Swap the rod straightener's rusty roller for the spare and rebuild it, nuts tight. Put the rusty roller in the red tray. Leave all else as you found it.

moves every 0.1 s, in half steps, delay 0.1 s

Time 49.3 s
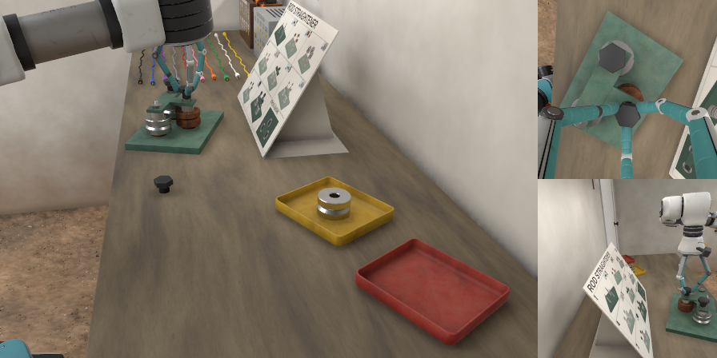C527 R453587536500600500600500497025t500481698i517510698m483509699e464528449

R498496501500356500500e500500500
R498496501500354500500m537481482
R498496501500360500500i464478482m538481481
R498496501500386500500
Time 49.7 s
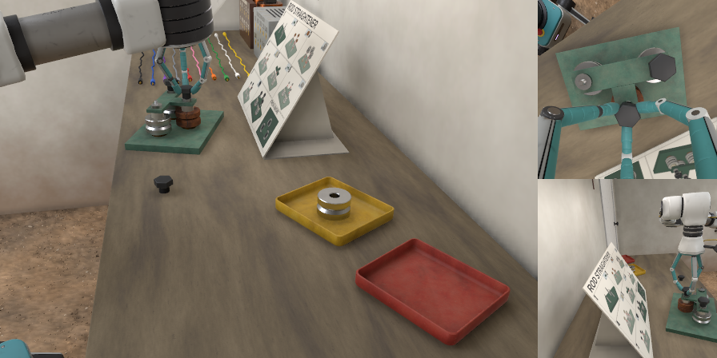C527 R453587536500600500569500572025t500482698i517509698m484509699e464529449

R498496501500418500500t500522492i472483487m529485487
R496496502500454500500t500507498i490494497m510495497
Rt500499500i500501500m499500500
R496496502500496500500t500499500i501501500m499500500
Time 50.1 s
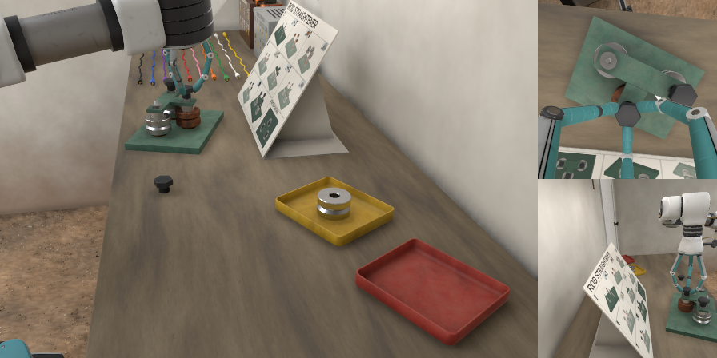C527 R453587536500600500521500598025t500481698i517509699m484509699e464529449

Rt500499500i501501500m499501500
Rt500499500i501501500m499501500
Rt500495500i504503500m495504500
R497498499t500493500i505503500m494504500
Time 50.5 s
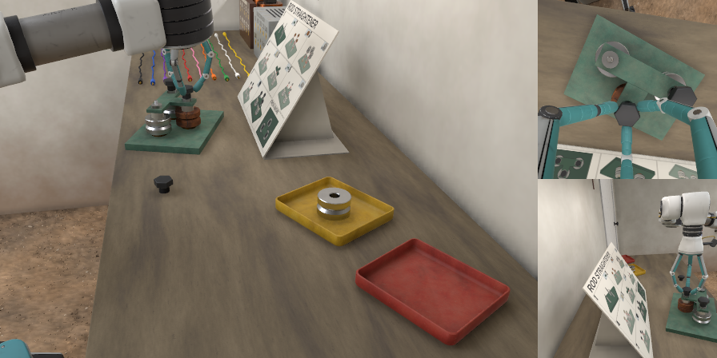C527 R453587536500600500519500598030t500478698i519511699m481510699e464529449

Rt500494501
Rt500498501
hold
R497498499
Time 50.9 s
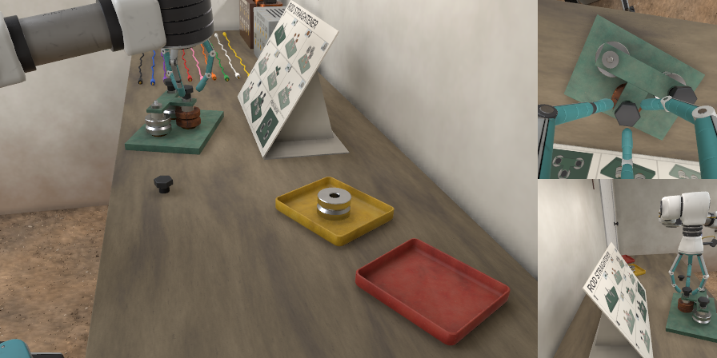C527 R453587536500600500519500598043t500472699i524514699m475514699e464529449

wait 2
R497498499499546498500
R497498499499592498500
R497498499500630500500
R497498499502642499500
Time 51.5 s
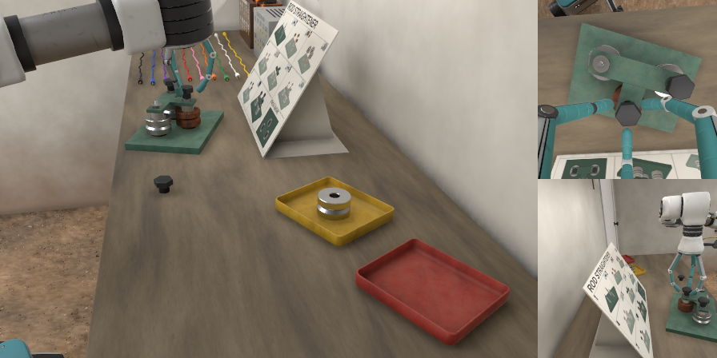C527 R453587536500600500548500588043t500472699i524514699m475514699e464529449

R498498501502644499500
R496498502500646500500
R496498502500644500500
R496498500500644500500e499492498
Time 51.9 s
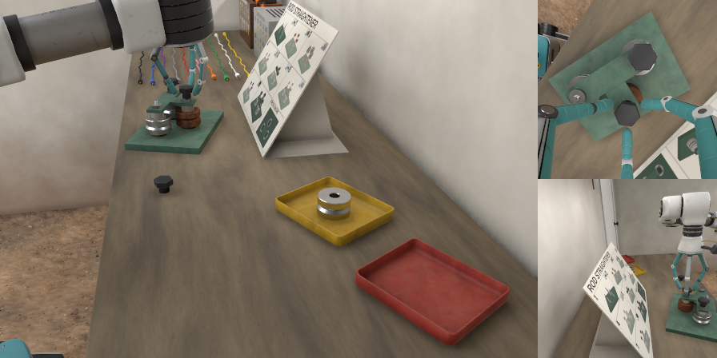C527 R453587536500600500599500514043t500472699i524514699m475514699e464528449

R497498499502644499500
R497496499502646499500
R497496499502646499500
R498498501500644500500
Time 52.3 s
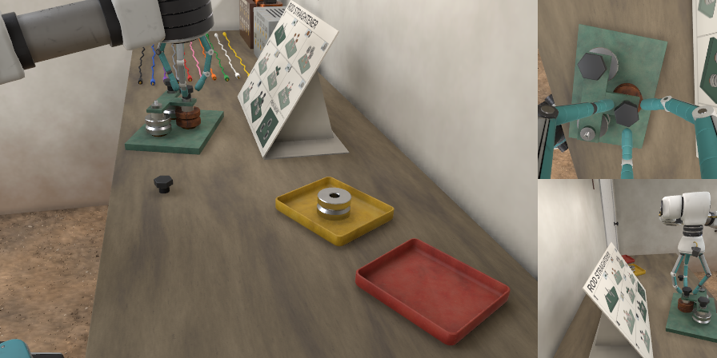C527 R453587536501600500583500444043t500472699i524514699m475514699e464527448

R496498502500644500500
R496498500500644500500
R496498500502646499500
R497498499502646499500
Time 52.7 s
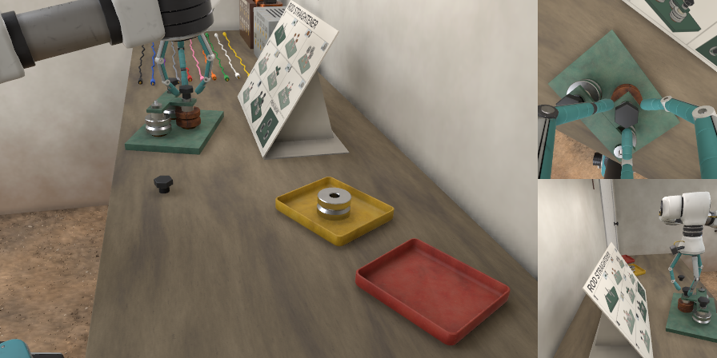C527 R453587536500600500503500400043t500472699i524514699m475514699e464526448

R497498499502644499500
R497498499501644502500e499490498
R496498500501644502500
R498496501500646500500
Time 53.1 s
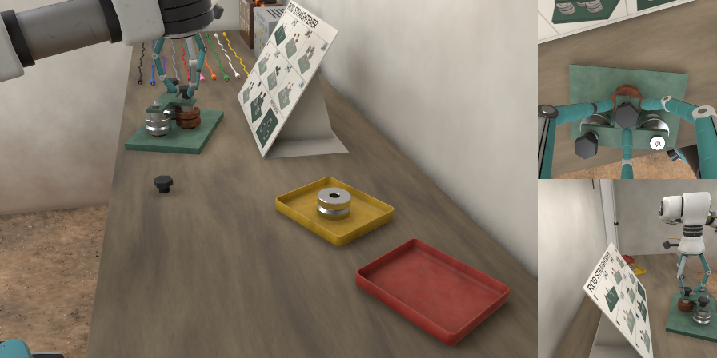C527 R453587536500600500436500423043t500472699i524514699m475514699e464525448

R496498502500644500500
R496498502500644500500
R496498500500644500500
R497496499500642500500
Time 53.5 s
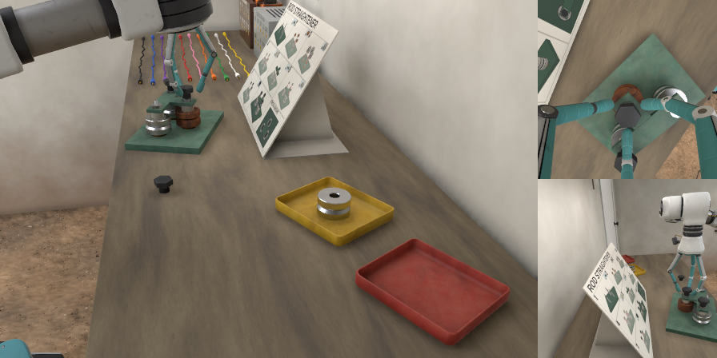C527 R453587536500600500400500496043t500472699i524514699m475514699e463523448

R497498499500628500500
R498498501500606500500t500503500i498499500m502499500
R498498501500568500500t500505500i497498500m507496500
Rt500505500m504498500
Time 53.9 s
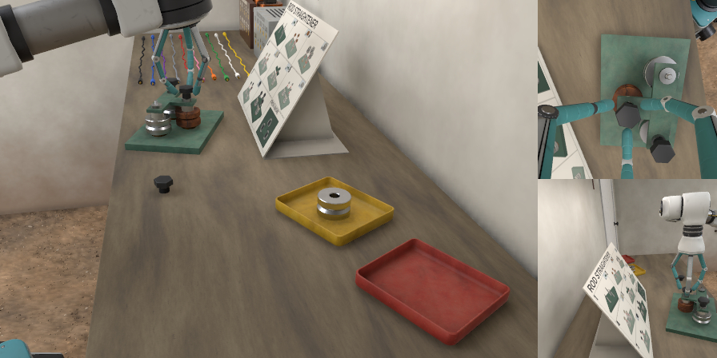C527 R453587536500600500425500566038t500475699i522513699m478513699e463522447

Rt500505500i497498500m504498500
R496498500500492500500t500505500i497498500m503498500
R496498500500452500500i497498500
R496498500500408500500i497498500
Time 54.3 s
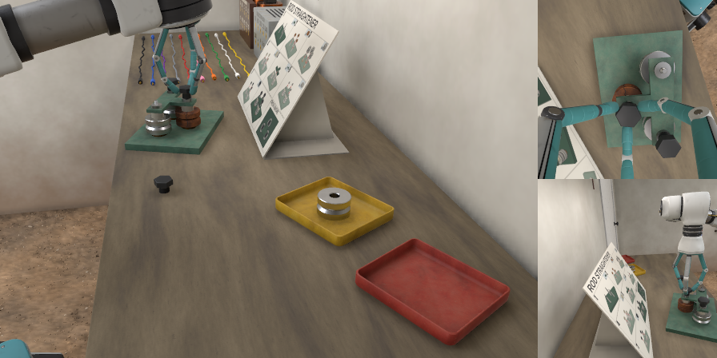C527 R453587536500600500426500567030t500480699i519511699m481510699e463522448

R497498499500374500500t500509497i490494497m512495496
R497498499500360500500t500519493i479487491m524489490
R497498499499356498500t500519493i479487491m525489490
R496498500499354498500t500516494i481488492m523489491e501506502
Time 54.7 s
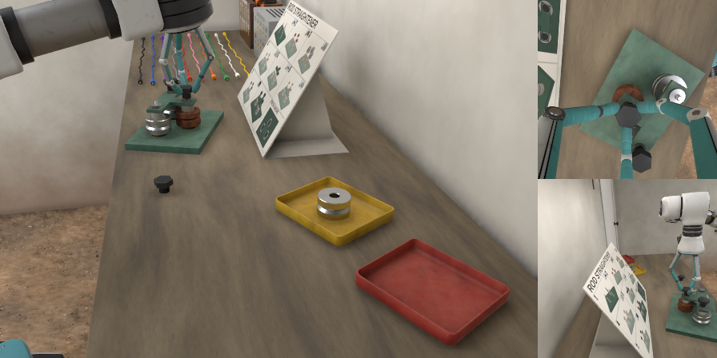C527 R453587536500600500400500505026t500482699i517510698m482509699e463523447

R496496500499354498500t500519493i477485490m527487489
R496496500500354500500t500522492i474483488m531485487
R496496497500356500500t500526490i469481485m535482484
R496496497500356500500t500527490i468481485m536482484
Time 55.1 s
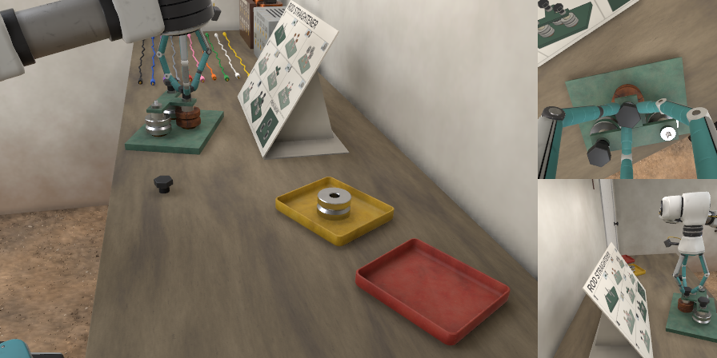C527 R453587536500600500430500429025t500482698i517510698m483509699e464524448

R496496497499356498500m535482484
R496496497499354498500t500526490i469482486m535483484
R498496496499354498500
R498496496499354498500t500525491i470482487m534484485
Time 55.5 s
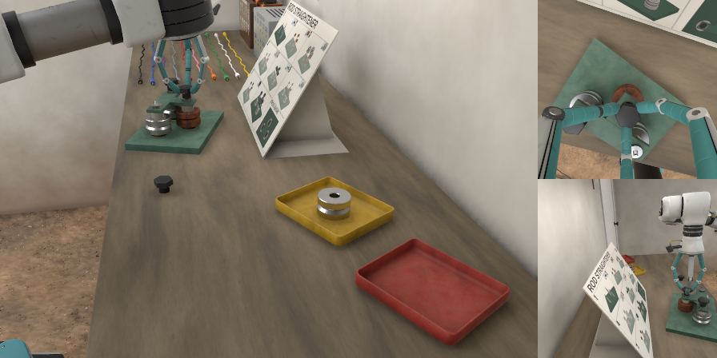C527 R453587536500600500506500400025t500482698i517510698m483509699e464526448

R498496496499356498500
R499496498499356498500
R501496497500356500500i470483487m532484486
R501496497500356500500
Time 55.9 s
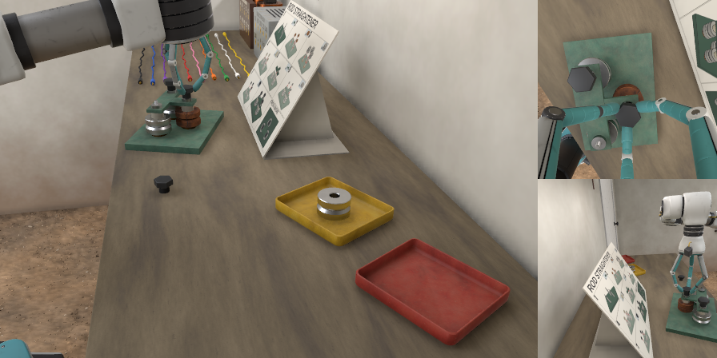C527 R452587536500600500584500446025t500482698i517509698m483509699e464528448

R501496497500356500500t500523491i471484487m530484486e501502497
R501496497499356498500m530484487
R500496500499354498500t500523492
R500496500499354498500t500525491i469484486m531483486
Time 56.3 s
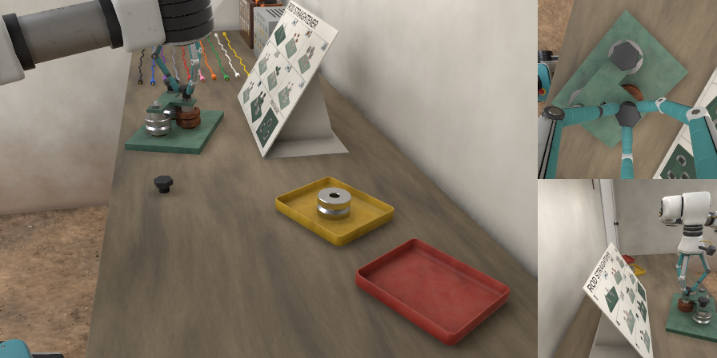C527 R452587536500600500596500526025t500482698i518509698m484509699e464528448

R500496500499354498500
R500496500499358498500
R500496500499372498500
R500496500500394500500t500519494i476487491m524487490
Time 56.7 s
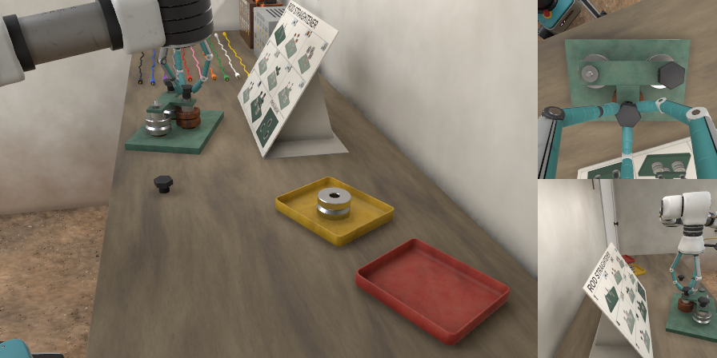C527 R452587536500600500554500584025t500482698i517509698m484509699e464529448

R500496500500434500500t500506498i492496497m508495497
Rt500499500i501500500m499500500
Rt500499500i501500500m499500500
Rt500498500i501500500m498501500
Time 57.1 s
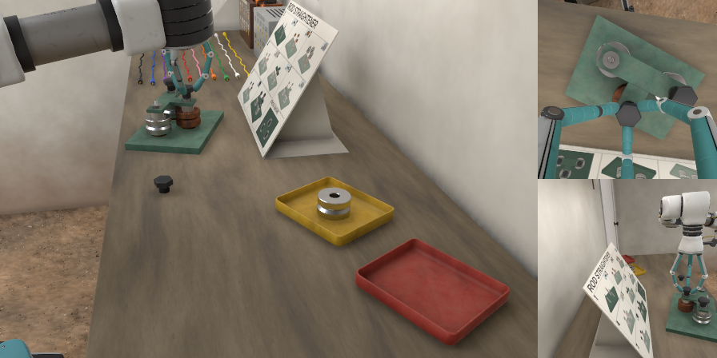C527 R453587536500600500519500598028t500481698i520510699m482510699e464529448

Rt500498500i501501500m498501500
Rt500494500i504503500m495503500
Rt500494500i505504500m495503500
Ri503503500
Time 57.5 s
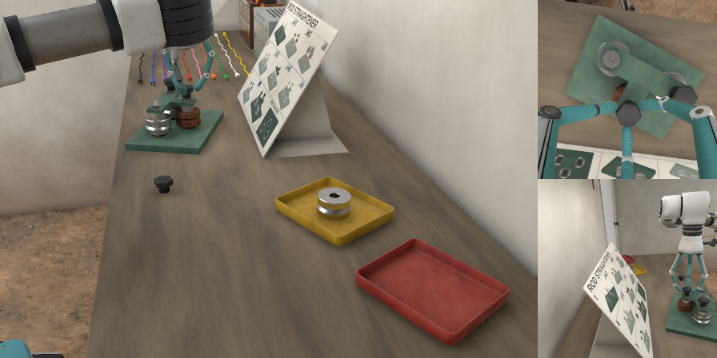C527 R453587536500600500519500598037t500476699i523512699m479512699e464529448

Rt500497501
Rm499501501
R495498503
hold
hold
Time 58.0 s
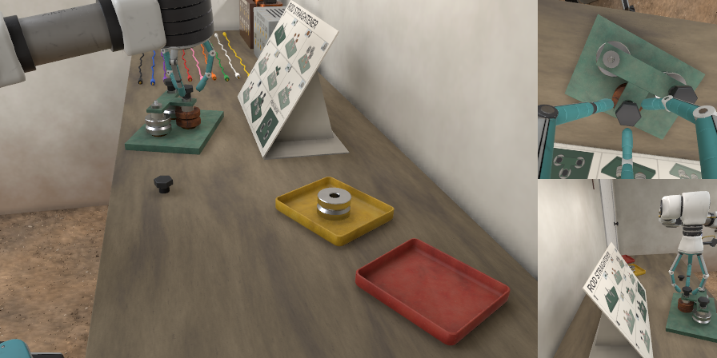C527 R453587536500600500519500598044t500472700i525514699m476514700e464529448

hold
hold
R497498499500546500500
R497498499500592500500
R497498499500630500500
